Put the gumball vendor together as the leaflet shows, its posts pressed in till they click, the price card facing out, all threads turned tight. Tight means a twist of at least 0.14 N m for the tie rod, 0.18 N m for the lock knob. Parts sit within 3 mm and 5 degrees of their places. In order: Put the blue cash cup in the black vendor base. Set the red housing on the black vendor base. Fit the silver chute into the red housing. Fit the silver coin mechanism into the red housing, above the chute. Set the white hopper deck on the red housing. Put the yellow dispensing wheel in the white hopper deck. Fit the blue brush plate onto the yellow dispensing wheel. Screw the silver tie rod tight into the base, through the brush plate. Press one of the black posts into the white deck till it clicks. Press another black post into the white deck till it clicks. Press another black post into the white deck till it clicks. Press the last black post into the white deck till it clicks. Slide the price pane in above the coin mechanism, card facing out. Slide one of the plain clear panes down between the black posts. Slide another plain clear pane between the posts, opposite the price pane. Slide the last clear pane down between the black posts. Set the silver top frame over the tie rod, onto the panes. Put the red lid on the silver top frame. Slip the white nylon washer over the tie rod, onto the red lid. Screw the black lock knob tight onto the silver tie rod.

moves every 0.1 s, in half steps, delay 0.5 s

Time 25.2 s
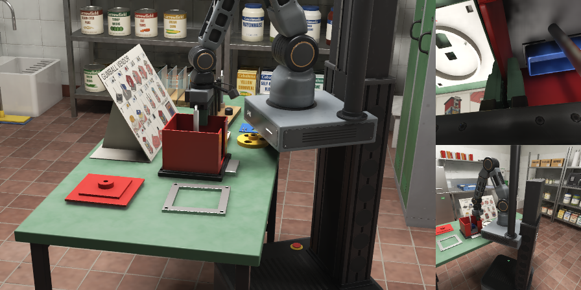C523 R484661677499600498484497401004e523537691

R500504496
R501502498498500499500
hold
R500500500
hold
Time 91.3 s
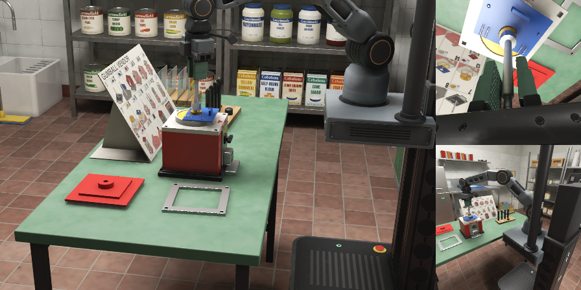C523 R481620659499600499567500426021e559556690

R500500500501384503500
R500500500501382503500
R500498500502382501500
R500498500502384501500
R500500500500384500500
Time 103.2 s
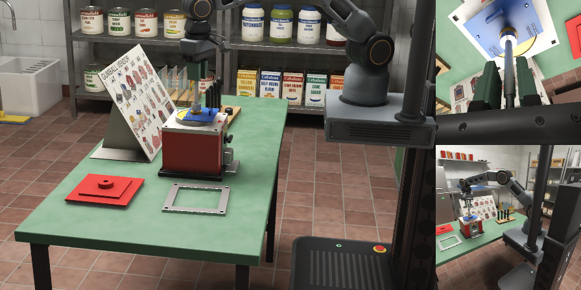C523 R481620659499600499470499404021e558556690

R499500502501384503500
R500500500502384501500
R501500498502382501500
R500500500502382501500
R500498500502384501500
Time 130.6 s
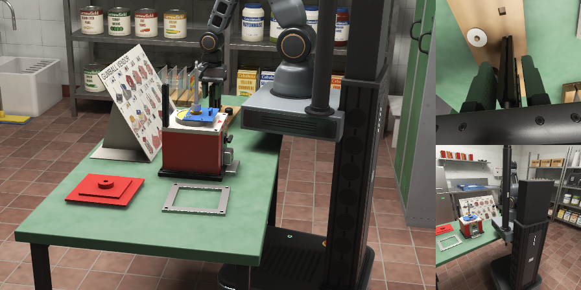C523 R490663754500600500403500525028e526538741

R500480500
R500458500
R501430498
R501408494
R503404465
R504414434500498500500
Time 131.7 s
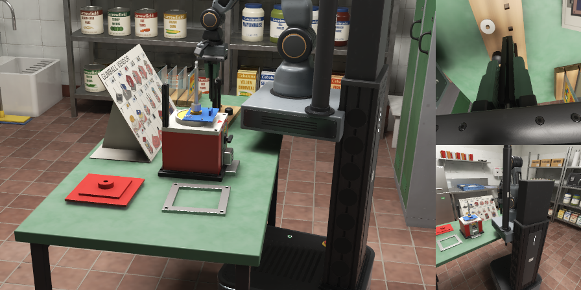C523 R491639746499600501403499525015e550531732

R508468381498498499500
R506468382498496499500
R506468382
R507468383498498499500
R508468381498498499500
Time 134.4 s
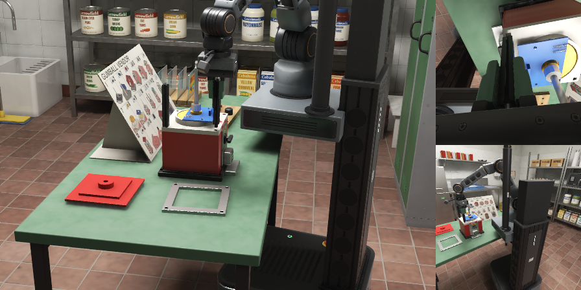C523 R494628638500600500401499516015e538539699

R500510500
R500512500
R500514500
R500520500
R500524500
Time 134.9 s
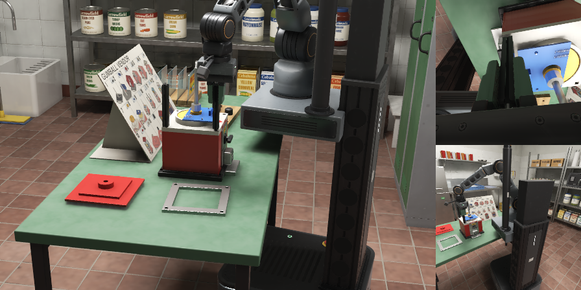C523 R494630637499600500401499516016e537540698

R500528500
R499500497
hold
hold
R500500500
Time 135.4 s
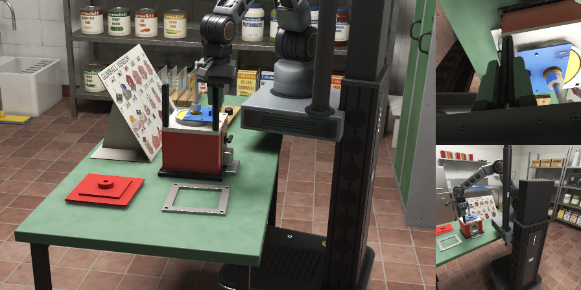C523 R494631637499600500401499516015e537540697

hold
hold
R500498500
R500496500
hold
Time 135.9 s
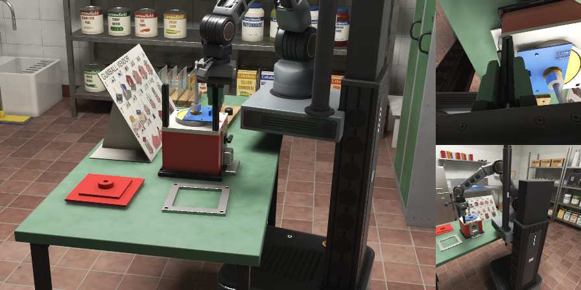C523 R494631637500600500401499517015e537541697

hold
hold
R501498498499500502511
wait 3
R500498500500500500500
hold
hold
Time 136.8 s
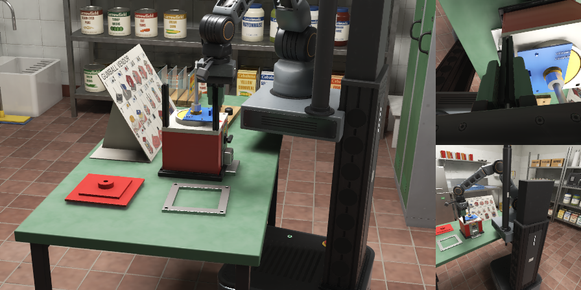C523 R494631637500600500401500517015e537540698

hold
R500480500
R500458500
R502436501
R501428507500500500507
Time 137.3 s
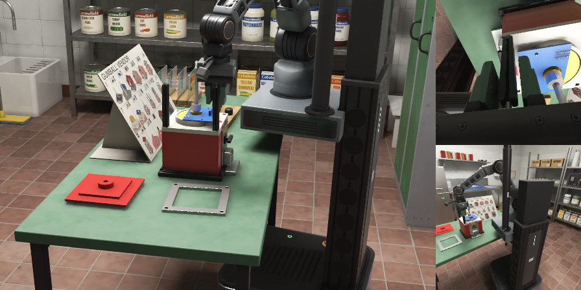C523 R494631637500600500401500517026e537540698

R497448542
R497478580
R497504605500502500500
R496520614500504500500
R495526616
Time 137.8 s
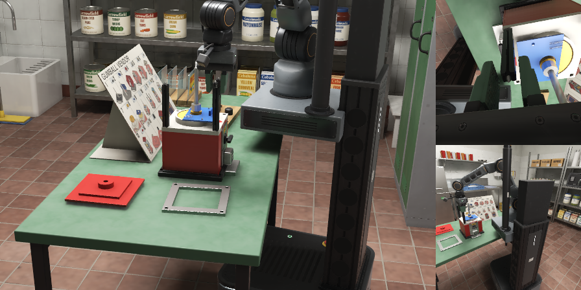C523 R494618638499600500401500517026e540537702

R496526619503502499500
R496526619503502499500
R496526619
R496526619500502500500
R496528619502504501500
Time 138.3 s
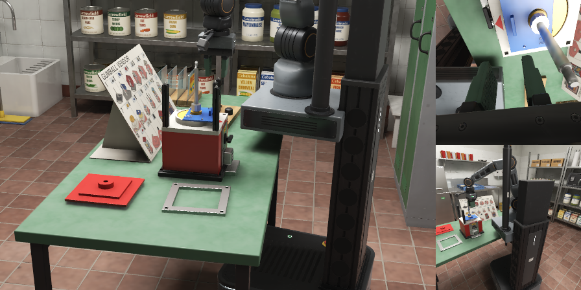C523 R494619665499600499402500518033e548532719

R494528618
R494526618502502501500
R496526619
R496526619502502501500
R494528618
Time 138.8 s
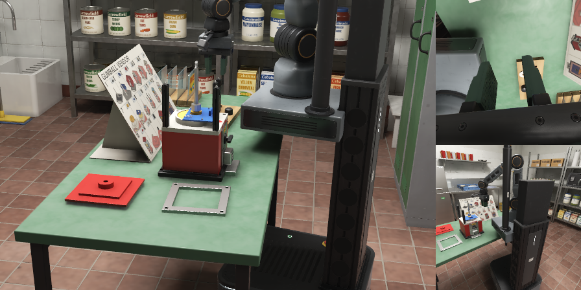C523 R494627698500600499402500521033e557530729

R494528618503502499500
R495528621
R494526618502502501500
R496526612502504501500
R495526600
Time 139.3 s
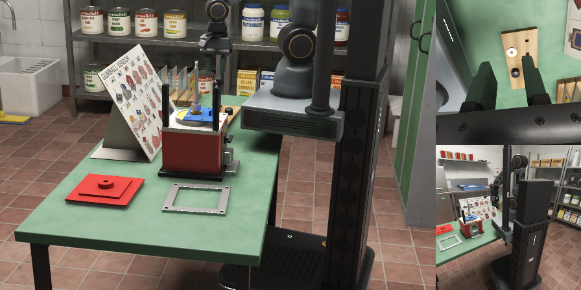C523 R493633727499600499403499522033e560530730

R496530569
R497532535
R498522512
hold
hold
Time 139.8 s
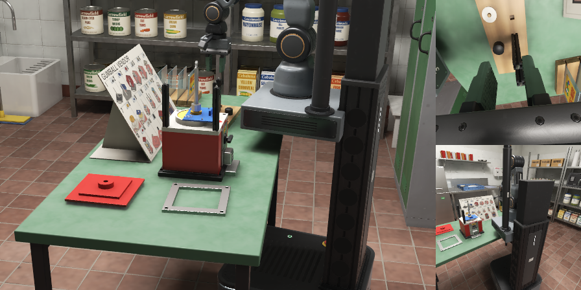C523 R493641760499600500403500525033e547531735

hold
R500520500
R502544501
R501558503
R500562500
R500556500
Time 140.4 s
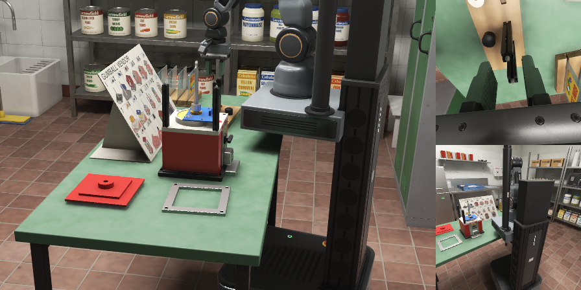C523 R493645765499600500403499525033e542532738

R500546500
R500526500
hold
hold
R500498500500500500466
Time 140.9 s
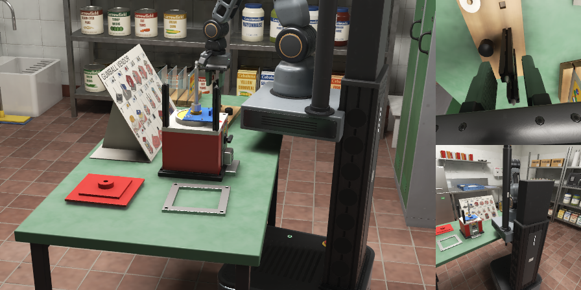C523 R493659765500600500403500525033e530537744

R500500500
R500502500
hold
hold
hold
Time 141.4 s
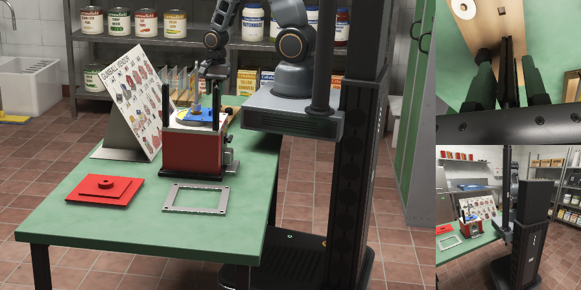C523 R493663765499600500403499525033e527538746

hold
hold
hold
hold
R500478500
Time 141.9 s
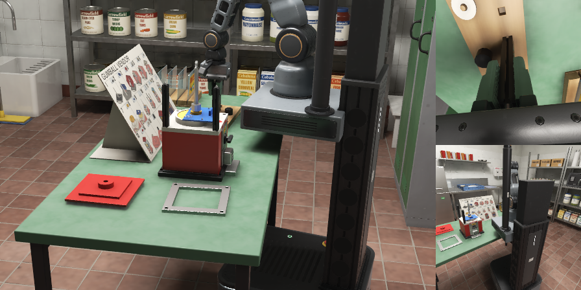C523 R493664765499600501403499525016e527538746

R500454500
R499426497
R496406491
R488406459
R480420425498498499500
R471444399498496499500
R466464388498496499500
R464474382
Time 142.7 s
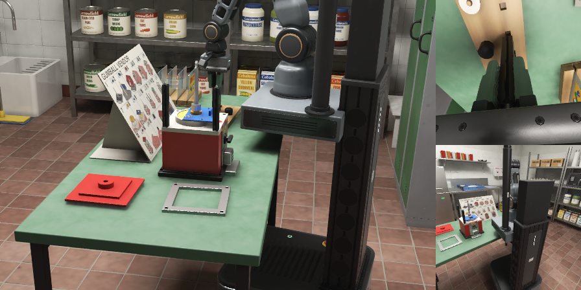C523 R493654765499600501403499525015e535535742

R465476380498496499500
R465476380
R464476379497496501500
R464476379
R465476380500496500500
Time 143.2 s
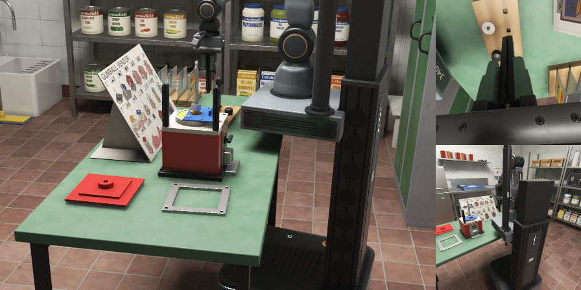C523 R486634741500600501403500523015e550531730

R465476380500496500500
R465478380
R467482386497498501500
R470490397497496501500
R481512435
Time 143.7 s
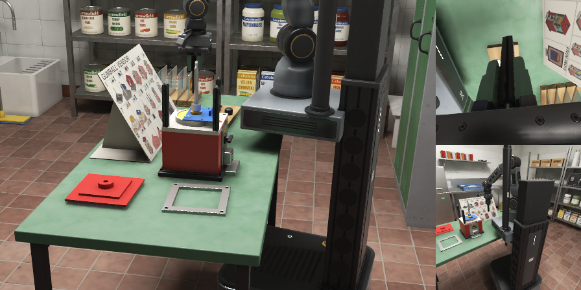C523 R476628712499600500402499520015e545531727

R492530473
R497524494
hold
hold
hold
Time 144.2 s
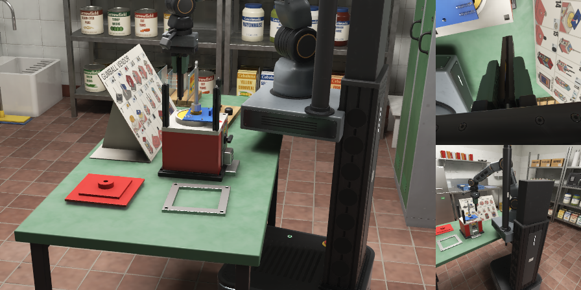C523 R467622682499600500401499517015e534535717

R500504500
R500508500
R502510501
R503512499
R503512499
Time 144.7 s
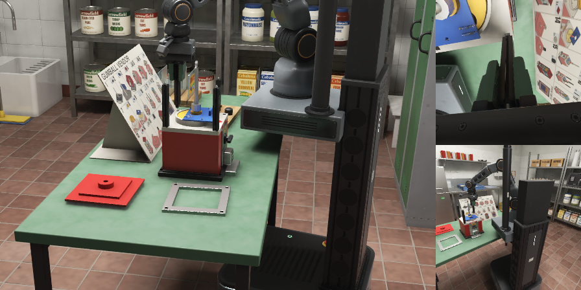C523 R466626678499600499401499516015e531537714

R502510501
R500510500
R500512500
R500512500
R500510500
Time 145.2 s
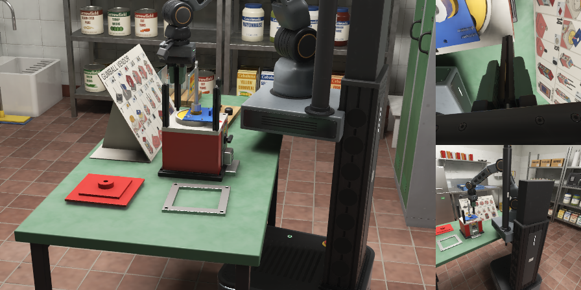C523 R466629678499600500401499516016e530537714

R500514500
R500518500
R500522500
R500526500
R500532500
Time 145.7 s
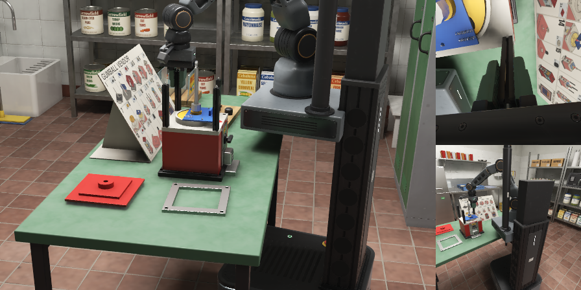C523 R466631678499600499401499516015e529537713

R500500500
hold
hold
hold
hold
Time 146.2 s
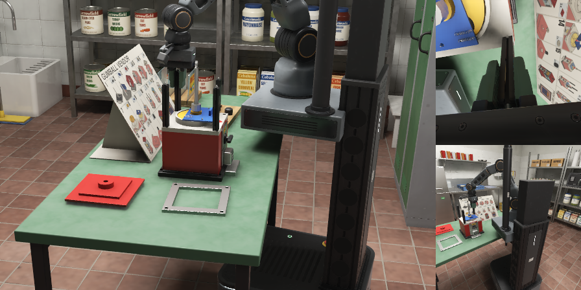C523 R466632678499600500401499516016e529538713

hold
hold
R500498500
hold
hold
R500498500500500500511
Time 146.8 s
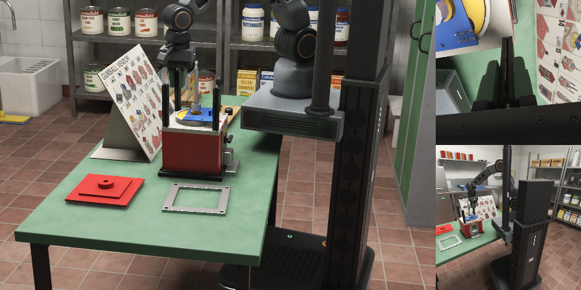C523 R466632678499600500401499516016e529538713

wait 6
R502480501
R502456501
R500434500
R501428507501500498507
R511452543
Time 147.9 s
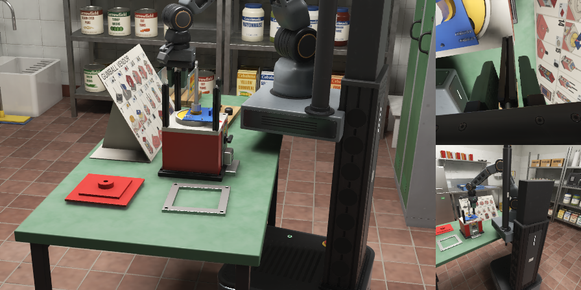C523 R466631678499600500401499516027e529538713

R522484581500502500500
R530510603
R531526610500504500500
R531534613
R533534614
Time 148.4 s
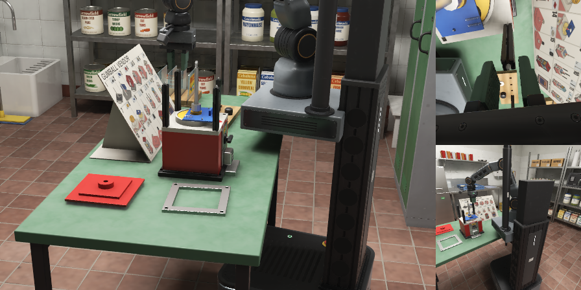C523 R467617682500600500401500516027e536534718

R533532614503504499500
R531532613
R531534613502504501500
R532534616
R532532616501502498500
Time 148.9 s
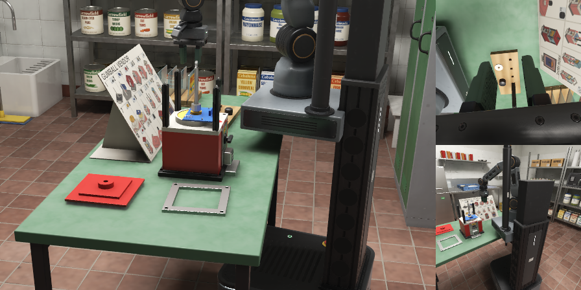C523 R475622709499600499402500519034e546531726

R531534613501504498500
R531534613
R530532615502502501500
R529532609503502499500
R527534597503504499500
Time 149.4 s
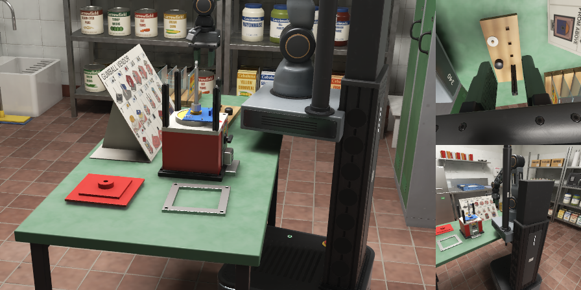C523 R485631740499600500402499522034e552530730

R517534564
R509534533
R502522513
hold
hold
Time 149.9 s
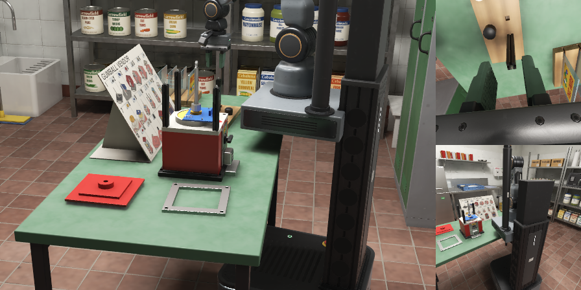C523 R495641772500600500403500525034e545532738

hold
R500522500
R500544500500498500500
R500558500
R500562500
R500558500
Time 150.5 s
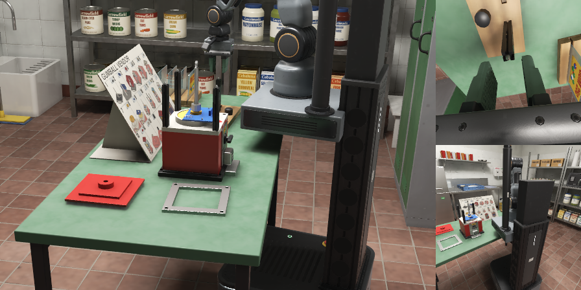C523 R496645776500600500403500526034e542533742

R499546502500500500466
R499526502
R500508500
hold
R500500500
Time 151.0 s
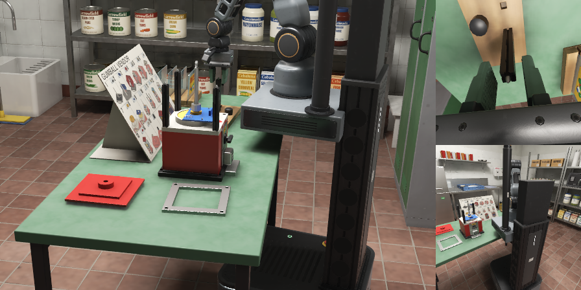C523 R496657776500600500403500525034e533537748

hold
hold
hold
hold
R500480500
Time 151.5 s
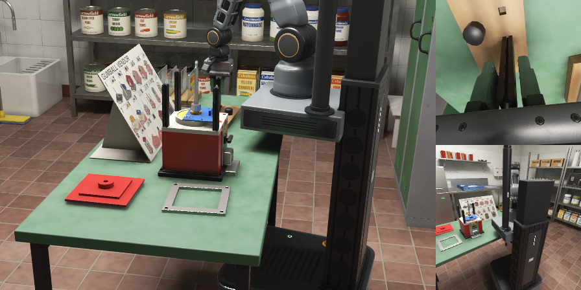C523 R496664776500600500403500525021e528539751

R500456500
R502426496
R501406489
R503408458
R503422424500498500500
R507446396
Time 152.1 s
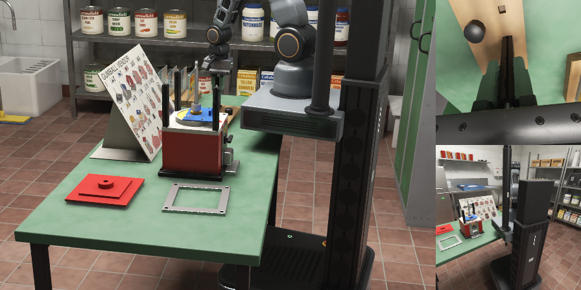C523 R496659776500600500403500525016e532537749

R509466384498496499500
R509476380
R509478377498498499500
R509478377497496501500
R509480377
